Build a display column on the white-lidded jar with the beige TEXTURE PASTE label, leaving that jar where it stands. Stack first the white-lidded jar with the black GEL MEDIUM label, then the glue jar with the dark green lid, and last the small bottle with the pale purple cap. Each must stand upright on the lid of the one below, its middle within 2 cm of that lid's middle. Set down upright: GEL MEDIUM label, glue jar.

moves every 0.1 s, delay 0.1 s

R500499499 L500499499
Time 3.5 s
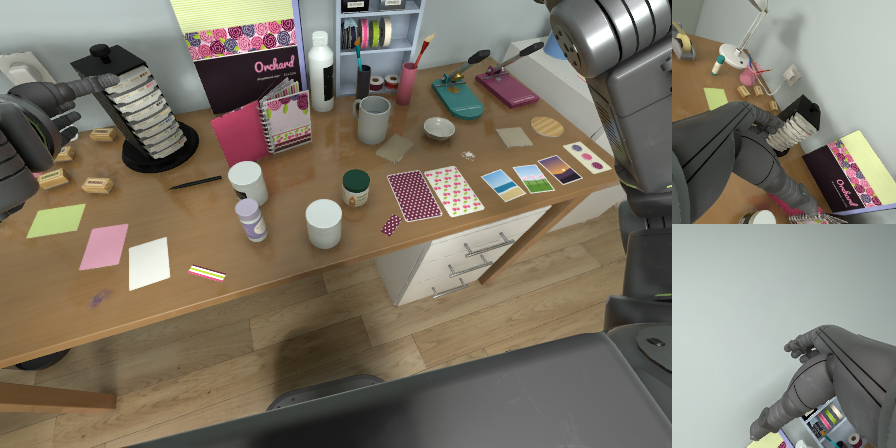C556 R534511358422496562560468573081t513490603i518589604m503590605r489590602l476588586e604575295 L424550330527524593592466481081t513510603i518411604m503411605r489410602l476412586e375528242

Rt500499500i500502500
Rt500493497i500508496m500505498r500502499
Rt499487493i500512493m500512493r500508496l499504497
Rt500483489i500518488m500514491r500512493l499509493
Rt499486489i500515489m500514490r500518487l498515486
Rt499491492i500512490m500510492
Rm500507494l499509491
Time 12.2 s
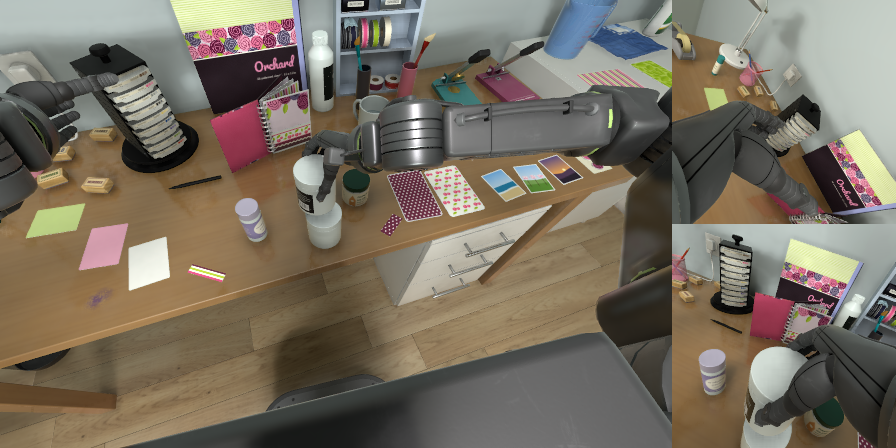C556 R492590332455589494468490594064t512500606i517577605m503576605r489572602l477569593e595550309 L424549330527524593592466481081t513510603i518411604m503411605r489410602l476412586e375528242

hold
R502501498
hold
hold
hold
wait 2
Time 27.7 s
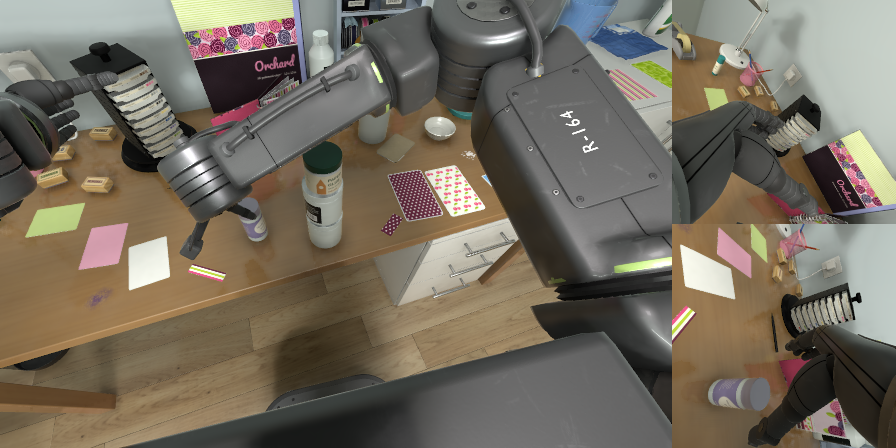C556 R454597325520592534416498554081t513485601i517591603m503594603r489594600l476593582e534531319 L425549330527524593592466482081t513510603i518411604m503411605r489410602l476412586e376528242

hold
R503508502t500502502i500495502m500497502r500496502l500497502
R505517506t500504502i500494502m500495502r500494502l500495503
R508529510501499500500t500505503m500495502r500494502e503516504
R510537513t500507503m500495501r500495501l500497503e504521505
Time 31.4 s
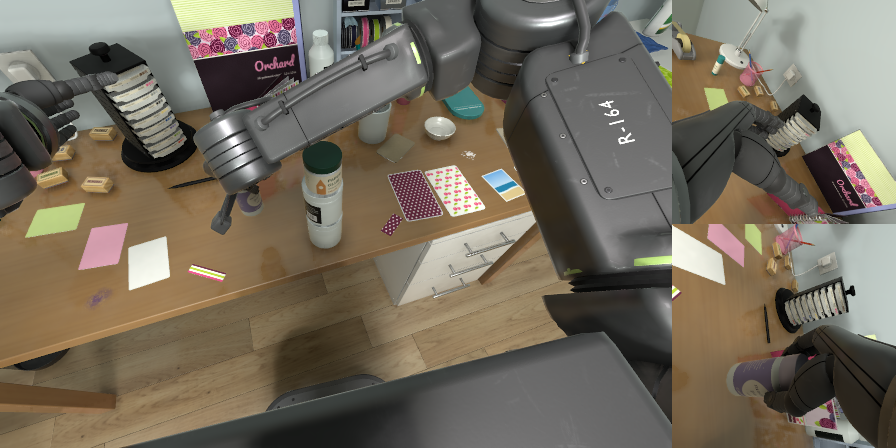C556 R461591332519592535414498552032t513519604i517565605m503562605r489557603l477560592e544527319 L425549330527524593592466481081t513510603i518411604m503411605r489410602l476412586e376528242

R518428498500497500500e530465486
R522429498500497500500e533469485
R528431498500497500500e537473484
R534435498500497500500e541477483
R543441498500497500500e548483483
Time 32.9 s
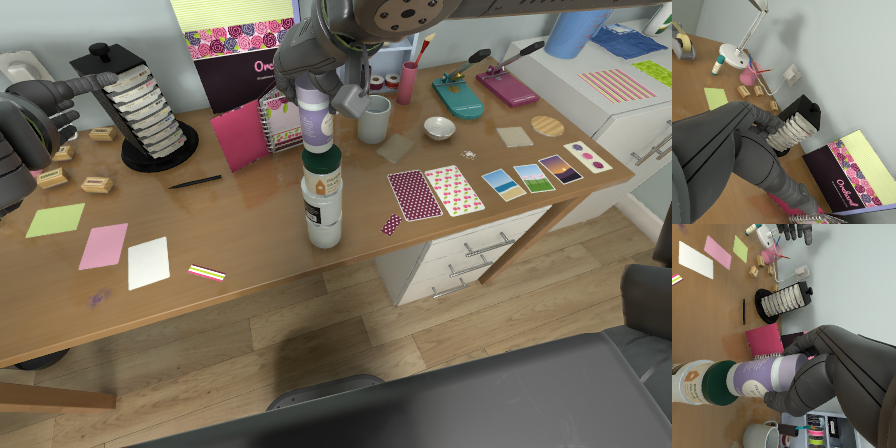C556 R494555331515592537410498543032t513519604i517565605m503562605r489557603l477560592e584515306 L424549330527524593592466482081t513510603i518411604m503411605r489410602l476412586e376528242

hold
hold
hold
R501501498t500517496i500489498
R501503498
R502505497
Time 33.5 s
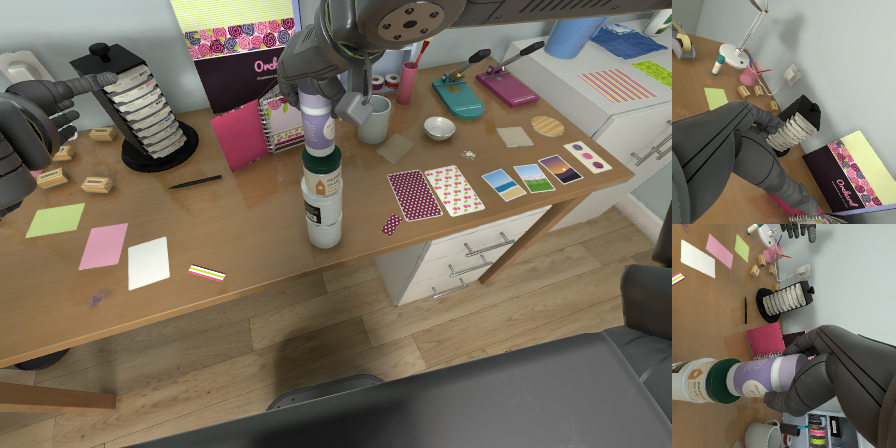C556 R495556331516592537410498543032t513519604i518565605m503562605r489557603l477560592e584515306 L424549330527524593592466482081t513510603i518411604m503411605r489410602l476412586e376528242

R502506498
R502506498
R501506498
R501506498
R501507498
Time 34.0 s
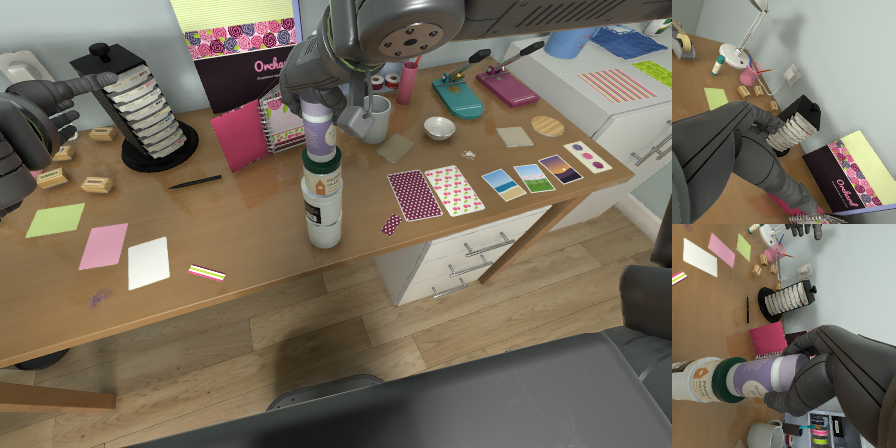C556 R495559331516592537410498543032t512519604i518565605m503562605r489557603l477560592e585517307 L424549330527524593592466482081t513510603i518411604m503411605r489410602l476412586e376528242

R501507499
R501499499
hold
hold
hold
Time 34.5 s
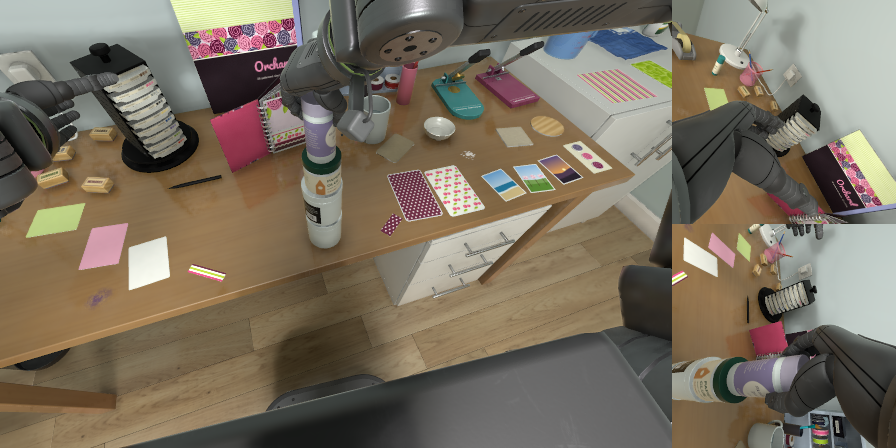C556 R495559331516592537410498543032t512519604i518565605m503562605r489557603l477560592e585517307 L424549330527524593592466482081t513510603i518411604m503411605r489410602l476412586e376528242

hold
hold
Rt502513497i499492499m500495498
R501498499t500505500i500497500m500498500
Rt500499500i500501500m500501500r500501500l500501500
Rt500499500i500501500m500501500r500502500l500502500
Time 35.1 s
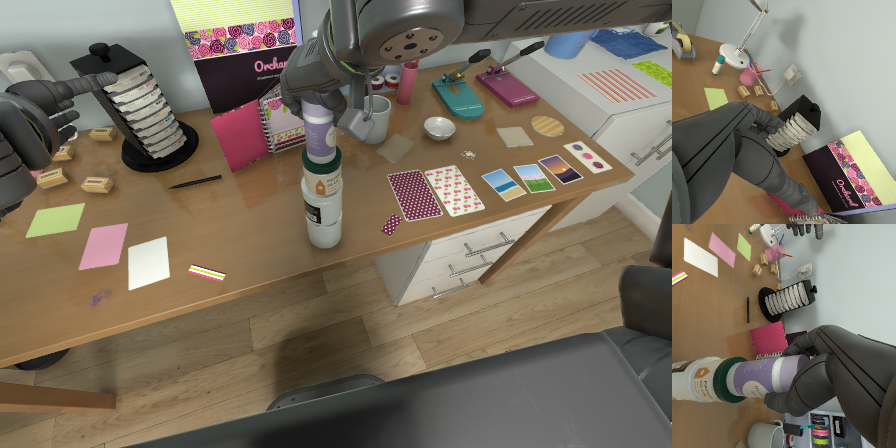C556 R495559331516592537410498543034t512518605i518565605m503563606r489557603l477560592e585517307 L424549330527524593592466482081t513510603i518411604m503411605r489410602l476412586e376528242

Rt500499500i500502500m500502500r500503500l500503500
Rt500498500i500502500m500502500r500503500l500503500
Rt500493500i500506500m500506500r500507500l500507500
Rt500488500i500511500m500510500r500512500l500513500
Rt500484500i500514500m500514500r500519500l500516498
R500497499t501482500i500516499m500517500r500520500l500516495
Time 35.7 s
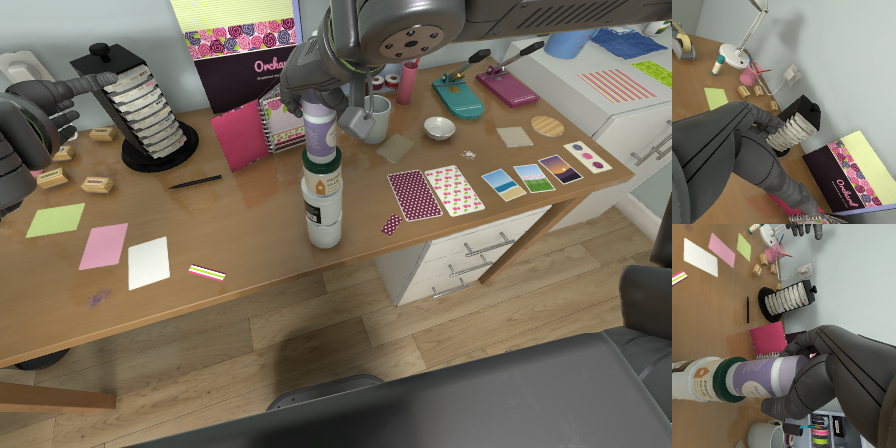C556 R495558331516592537410498543052t512508605i518575606m503571606r489568603l477572592e585517307 L424549330527524593592466482081t513510603i518411604m503411605r489410602l476412586e376528242

R500490499r500514499
R500481499i500504499r500508499l499507497
R500470499i500499500l499505498
R502461495t500499500
R504456489e502477484
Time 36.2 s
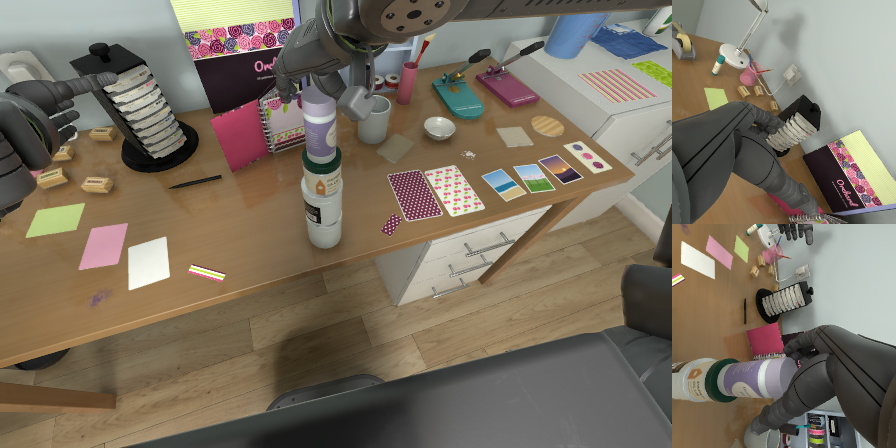C556 R495553331516592537410498543080t513493604i518586605m503586606r489586602l477585587e584515306 L424549330527524593592466482081t513510603i518411604m503411605r489410602l476412586e376528242

R507457481e505473479
R509462476e507473476
R509469475e508475476
R508476478e507479478
R507482483
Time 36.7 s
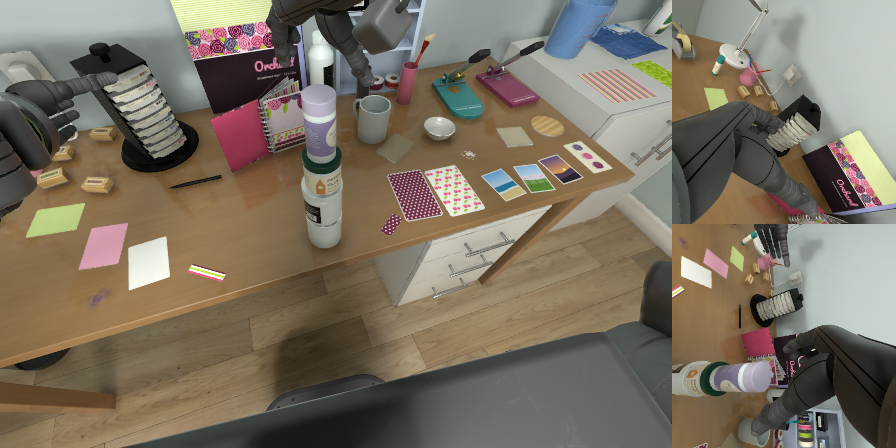C556 R497538324516592537410498543081t513493604i518586605m503586606r489586602l476586587e586507299 L424549330527524593592466481081t513510603i518411604m503411605r489410602l476412586e376528242

hold
R503494494
hold
hold
hold
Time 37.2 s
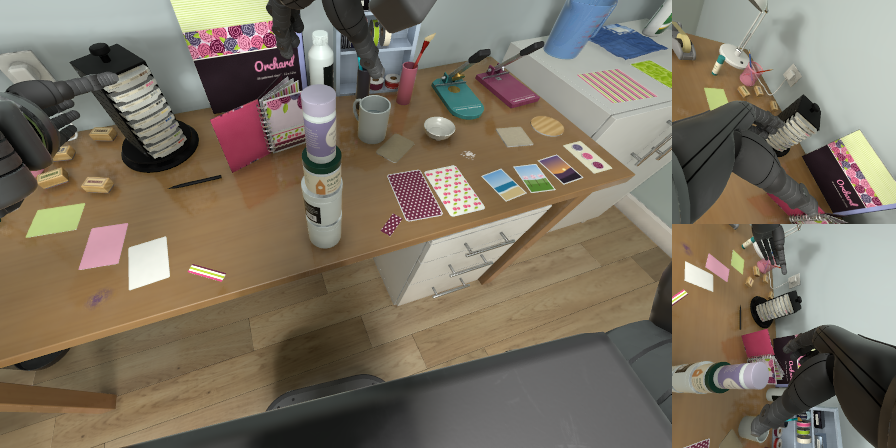C556 R498535321516592537410498543081t513493604i518586605m503586606r489586602l476586587e588503295 L424549330527524593592466482081t513510603i518411604m503411605r489410602l476412586e376528242

hold
hold
hold
hold
hold
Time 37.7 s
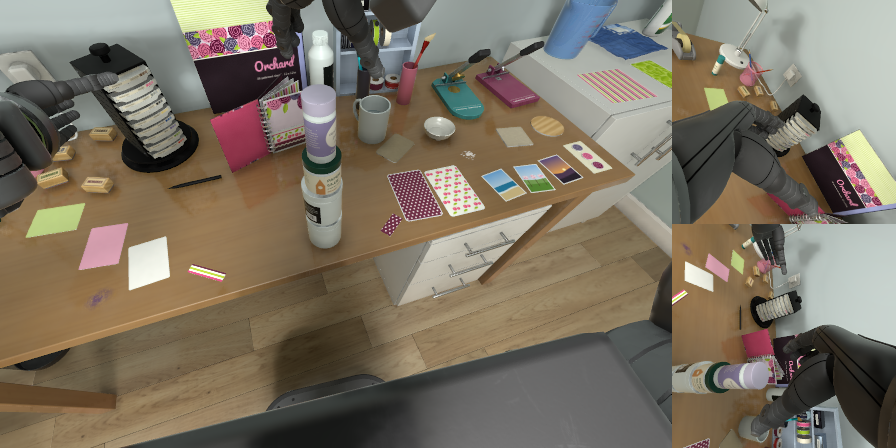C556 R499535321516592537410498543081t513493604i518586605m503586606r489586602l476586587e588503295 L424549330527524593592466482081t513510603i518411604m503411605r489410602l476412586e376528242

hold
hold
hold
hold
hold
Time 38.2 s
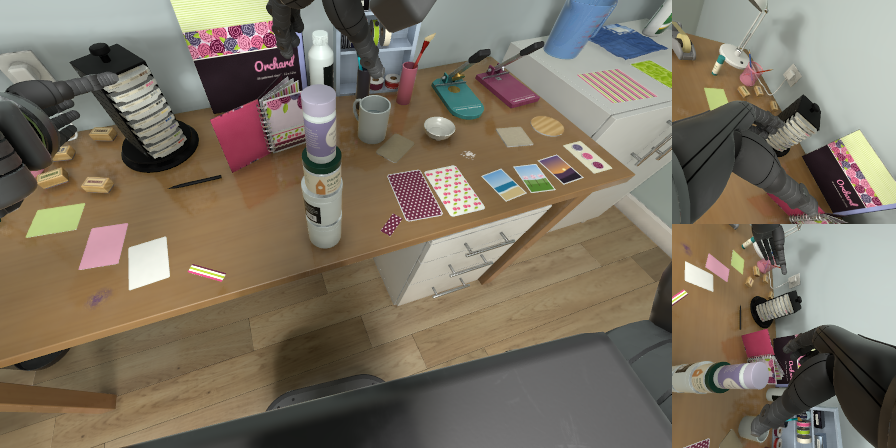C556 R499535321516592537410498543081t513493604i518586605m503586606r489586602l476586587e588503295 L424549330527524593592466482081t513510603i518411604m503411605r489410602l476412586e376528242

done
